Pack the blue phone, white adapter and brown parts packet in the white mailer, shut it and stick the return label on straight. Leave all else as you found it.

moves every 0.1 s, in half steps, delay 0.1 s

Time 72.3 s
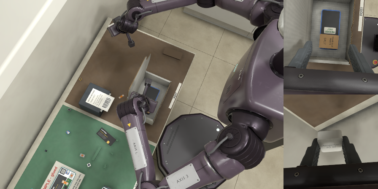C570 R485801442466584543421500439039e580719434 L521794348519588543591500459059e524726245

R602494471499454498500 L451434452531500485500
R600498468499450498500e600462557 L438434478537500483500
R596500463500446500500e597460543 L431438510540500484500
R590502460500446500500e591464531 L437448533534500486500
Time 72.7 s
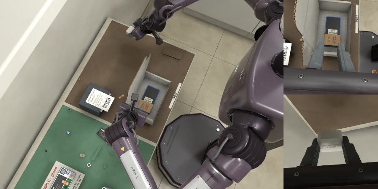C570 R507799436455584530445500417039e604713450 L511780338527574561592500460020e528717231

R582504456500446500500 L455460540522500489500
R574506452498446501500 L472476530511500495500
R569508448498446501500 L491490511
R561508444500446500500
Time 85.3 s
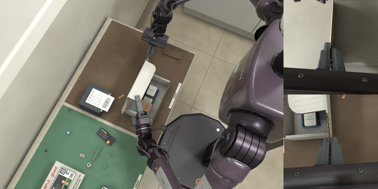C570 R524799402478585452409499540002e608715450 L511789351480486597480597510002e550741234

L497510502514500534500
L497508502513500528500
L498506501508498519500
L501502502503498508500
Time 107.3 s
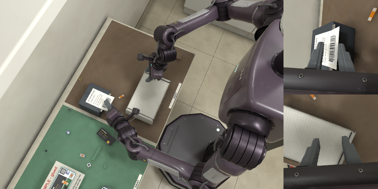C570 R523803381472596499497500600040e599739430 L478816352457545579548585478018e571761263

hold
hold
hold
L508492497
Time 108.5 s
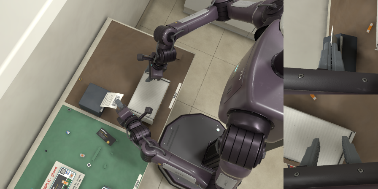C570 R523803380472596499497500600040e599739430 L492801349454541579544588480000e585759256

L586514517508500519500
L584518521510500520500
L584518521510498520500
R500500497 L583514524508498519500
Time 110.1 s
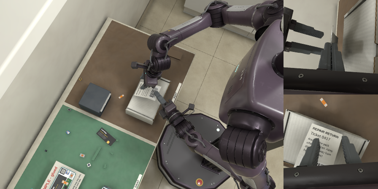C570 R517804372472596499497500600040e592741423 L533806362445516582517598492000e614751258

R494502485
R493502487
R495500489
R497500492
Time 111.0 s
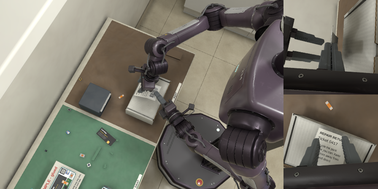C570 R514805368472596499497500600040e589742420 L533806362445516582517598492000e614751258

R503544498 L509528496499498498500
R503544500 L509526496499500496500e500504510
R503538500 L509524496498500494500
R502532499 L508520497495500493500
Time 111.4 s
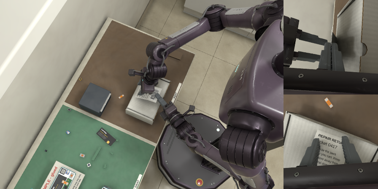C570 R515814368472596499497500600040e591743420 L534812361445517582519598492000e613752259

R502526499 L506512498
R502520499
R502510499
hold
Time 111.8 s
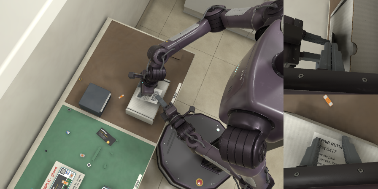C570 R515820368472596499497500600040e591744420 L535815360446521581522597490000e613752260

hold
L502498499502500499514
hold
hold
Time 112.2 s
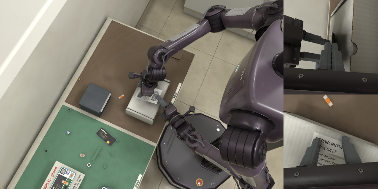C570 R515820368472596500497499600040e591744420 L535815361446521581522597490000e613752260

hold
hold
hold
L507498493
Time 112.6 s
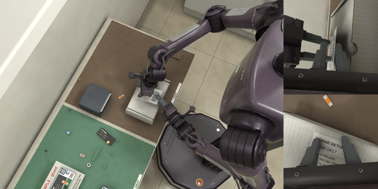C570 R515820368472596500497499600040e591744420 L535815360446520581523597491014e613752260

L521494478
L533488457
L535480438
L522472428
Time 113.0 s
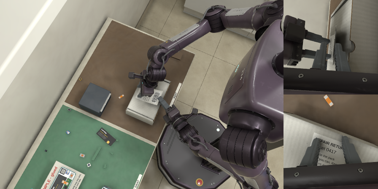C570 R515820368472596500497500600039e591744420 L539813356446521581523597491014e616749256

L511464416
L507462417e520452446
L505468428e517456458
L502478452
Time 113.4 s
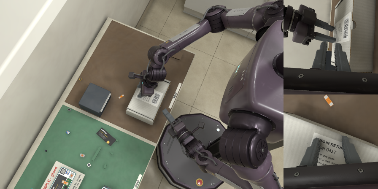C570 R515820368472596500497500600040e591744420 L543806338446521581523597490014e621739244

L500490480
hold
hold
L501498502
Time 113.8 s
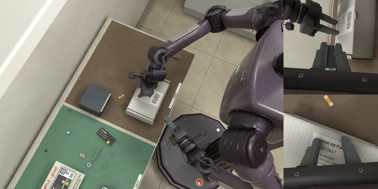C570 R515820368472596500497500600039e591743420 L543803332446521581523597491014e622735240

R502500503
R502490503
R521484492
R556482475e523506511
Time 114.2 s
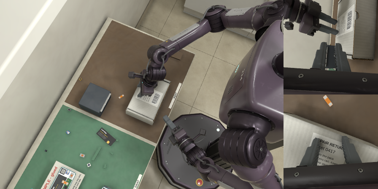C570 R515819368472596500497500600040e591743420 L542803332446521581523597491014e623735240

R565492473
R538504485
R514516495
R501522502
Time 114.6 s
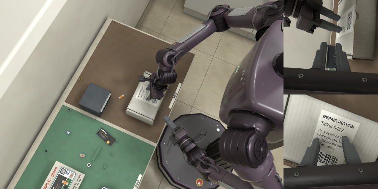C570 R525818363472596499497500600040e596745422 L543803332446520581522597491014e623735240

R498518501
hold
R502502499
R502488499
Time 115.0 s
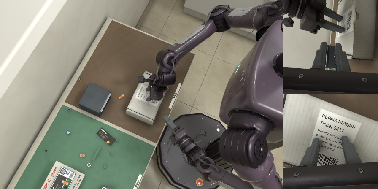C570 R525820364472596500498499600040e596745421 L543803332446520581522597491014e623735240

R519480492
R549480480
R555492478
R532506487
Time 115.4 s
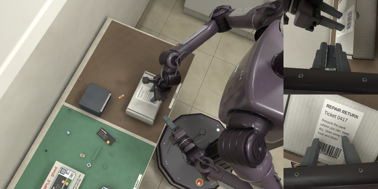C570 R531817361472596499497500600040e599746422 L542803332446520581523597491014e623735240

R512518496
R502524499
R500520500
hold
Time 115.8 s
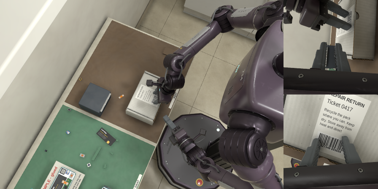C570 R533821360472596500498500600040e601747422 L542803332446520581523597491014e623735240

hold
hold
hold
R503498500499498498530e495496503 L503494493500500500540
R503482500 L504488485500500500540
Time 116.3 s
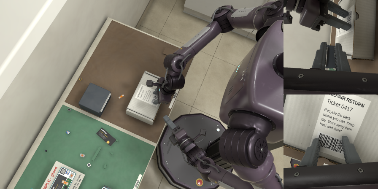C570 R533821360472596500498499600040e601747422 L543803332446520581523597491014e623735240

R506454501 L505482479500500500540
R514434502 L508478477500500500540
R523436508 L508482480501500502540
R529444513e505498507 L506486484501500502536
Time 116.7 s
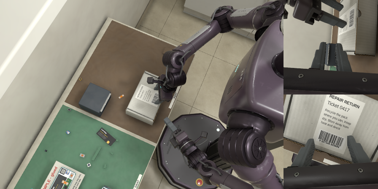C570 R535812360473596499497500600066e601747422 L543800328446521581523597491024e624731237

R530448515500500500500e479470530 L503488488
R532448517e444426560 L503488488
R537446520e431398569 L502488486
R536454519e448412552 L503490488
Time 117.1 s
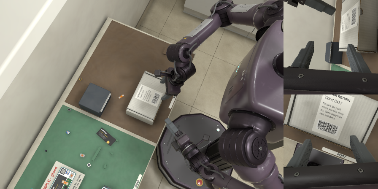C570 R541800363472596499496500600070e596740428 L544797324446520581522597491060e625728235

R523478511e475454523
hold
hold
R500498500
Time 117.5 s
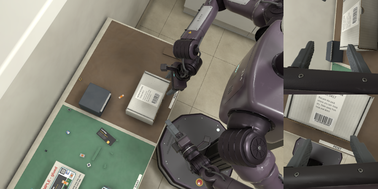C570 R546795366472596499497500600070e590728435 L544796323446520581522597491060e625726234

hold
hold
L503498500
hold
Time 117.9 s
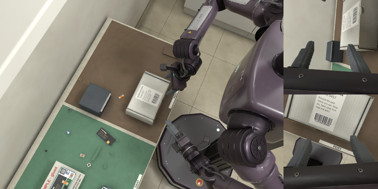C570 R545795366473596499497500600070e590728435 L544796323446520581522597491060e625726234

hold
hold
hold
hold
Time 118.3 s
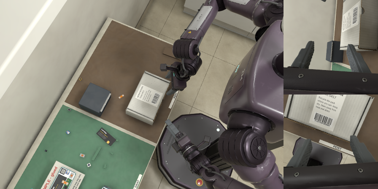C570 R545795366473596499497500600070e590728435 L544796323446520581522597491060e625726234

hold
hold
hold
hold
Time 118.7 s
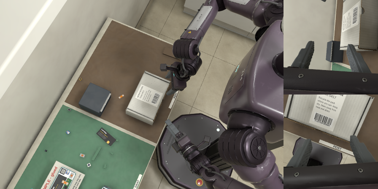C570 R545795366473596499497500600070e590728435 L544796323446520581522597491060e625726234

done
